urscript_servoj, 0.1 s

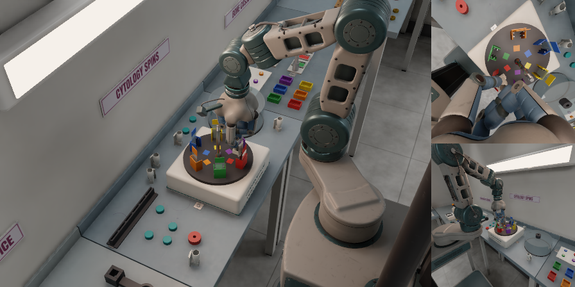R joints 48 -54 -14 139 2 54 86, 398 -109 183, 0 -2 -100, 14 -99 2, 14, tips 0 -16 157, -23 0 96, 0 17 158, 16 0 128. Torso joints 588. Base. Camera 25 736 1055, 33 -64 -69, -89 -45 -1
servoj([0.8395, -0.9433, -0.2358, 2.4298, 0.0375, 0.9466, 1.4999])
rq_move(233)
set_thumb([0.000, -0.016, 0.157])
set_index([-0.023, 0.000, 0.096])
set_middle([0.000, 0.017, 0.158])
set_ring([0.016, 0.000, 0.128])
set_torso([0.588])
set_base([0.000, 0.000, 0.0000])

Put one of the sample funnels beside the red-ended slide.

servoj([0.8803, -1.0280, -0.2042, 2.4333, 0.0663, 0.9144, 1.5073])
rq_move(254)
set_thumb([0.000, -0.010, 0.154])
set_index([-0.023, 0.000, 0.098])
set_middle([0.000, 0.007, 0.154])
set_ring([0.019, 0.000, 0.125])
set_base([0.000, 0.000, 0.0002])
